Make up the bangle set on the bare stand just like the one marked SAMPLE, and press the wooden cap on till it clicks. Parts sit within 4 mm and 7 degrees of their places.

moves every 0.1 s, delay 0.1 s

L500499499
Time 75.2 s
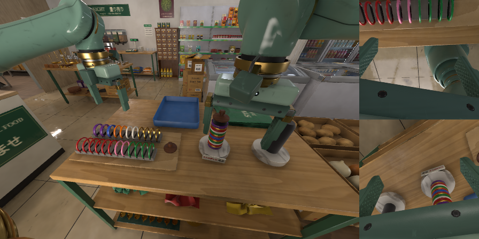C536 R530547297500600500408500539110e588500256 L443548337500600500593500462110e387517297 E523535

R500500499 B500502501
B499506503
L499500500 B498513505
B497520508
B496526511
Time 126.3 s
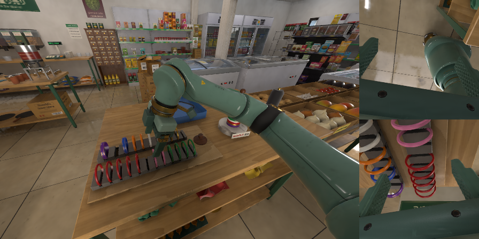C534 R472571318462592499538515409088e558550320 L386550265500600500594500534110e371515196 E480534

R469521493495503506500
R484521498498502504500
R494516500
R499508500500500501500
R500503500
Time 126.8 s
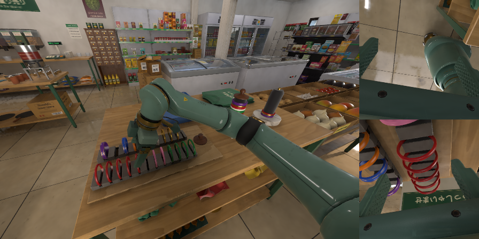C534 R463580317457590496535513407088e553559319 L386550265500600500594500534110e371515196 E480534

R500500500
hold
R500500500
R500504500
R500509500
R500517501
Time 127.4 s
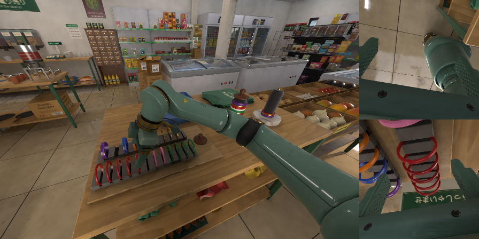C534 R463581317456590496535513407088e553560319 L386550265500600500594500534110e371515197 E480534

R499523502
R499525503
R499524503
R500519502
R500513501
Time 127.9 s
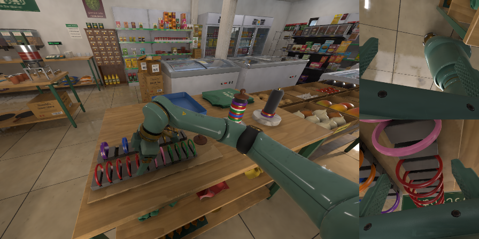C534 R462593319457590496535513407088e554567317 L386550265500600500594500534110e371515196 E480534

R500506500
hold
hold
R500500499500500500476
hold
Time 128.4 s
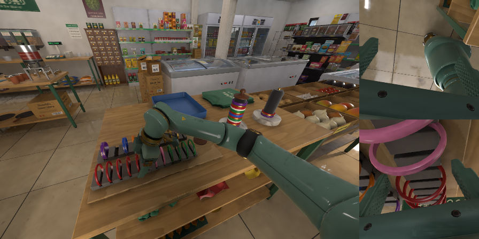C534 R462596319457590496535513407085e554568316 L386550265500600500594500534110e371515196 E480534

hold
hold
R501496500
R501489500500500500490
R501479499
R501468496
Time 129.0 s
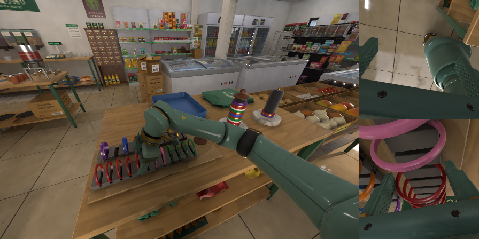C534 R463592319457590496535513407071e554566317 L386550265500600500594500534110e371515196 E480534

R507459497501500499500
R516455499503499498500
R529460506505497495500
R541471513506495493500
R549480519508495491500
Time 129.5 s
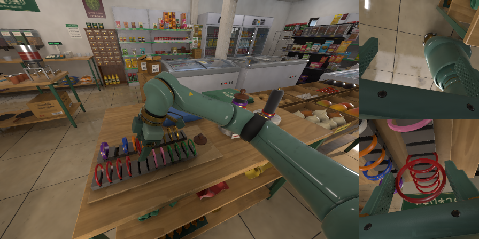C534 R471573320461592500538516409071e560550320 L386550265500600500594500534110e371515197 E480534

R552484521509495490500
R553484522509495490500
R553485522509495490500
R553485522509495490500
R553484522509495490500
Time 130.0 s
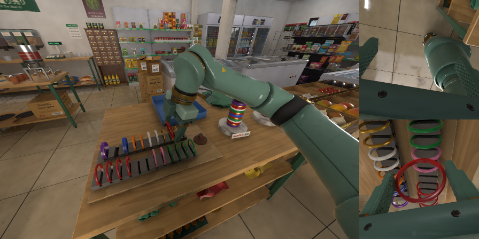C534 R499564331476596512549523416071e580537317 L386550265500600500594500534110e371515196 E480534

R553484522509495490500
R552484522509495490500
R553484523509495489500
R553484523509495489500
R552483522510495490500
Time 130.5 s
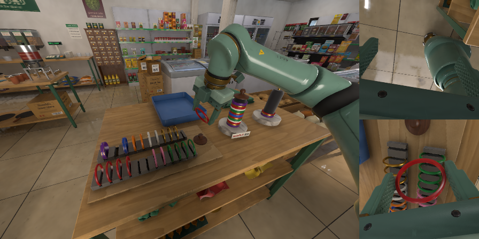C534 R526555342491596526561526425071e597528308 L386550265500600500594500534110e371515196 E480534

R553483522510495490500
R552484523509495490500
R553485524509495490500
R553486524510495490500
R553487525510495490500
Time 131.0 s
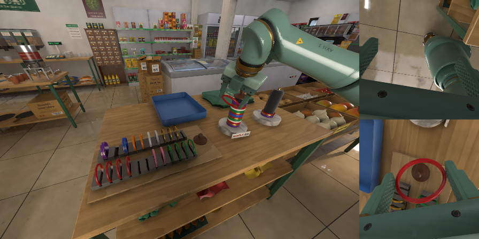C534 R554547354503591542573526437071e610526298 L386550265500600500594500534110e371515196 E480534

R552489526510494489500
R552491527510494489500
R552493528510495490500
R551495529510495490500
R550497530510495489500
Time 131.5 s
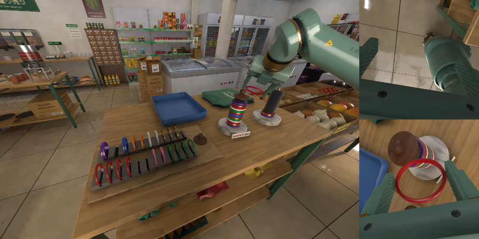C534 R581542368514581557583523449071e619530290 L386550265500600500594500534110e371515196 E480534

R549499531511495489500
R549501531511494490500
R548502531510494490500
R548504532510495490500
R547506533511495490500
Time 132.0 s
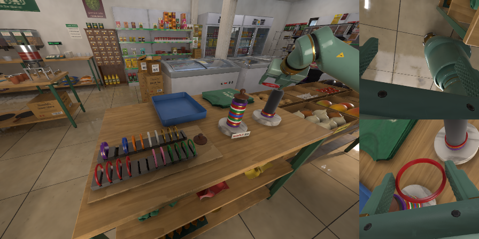C534 R606542385521566572591514461071e622536286 L386550265500600500594500534110e371515196 E480534

R546509534511494490500
R544510534510494490500
R541510532510495490500
R536510528509496491500
R529509522507497493500
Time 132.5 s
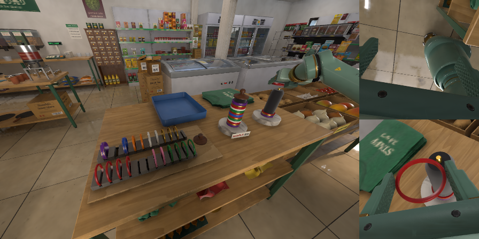C534 R629547402523549584596504471071e622539287 L386550265500600500594500534110e371515196 E480534

R520507515505498495500e496499507
R511504509503499497500
R505501503
hold
hold
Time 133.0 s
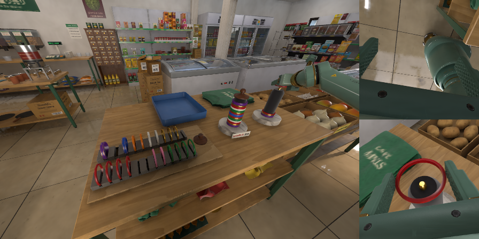C534 R637550408524543587597500474071e620538289 L386549265500600500594500534110e371515196 E480534

hold
R500504500
R500510500501499500500
R500517499
R500522499
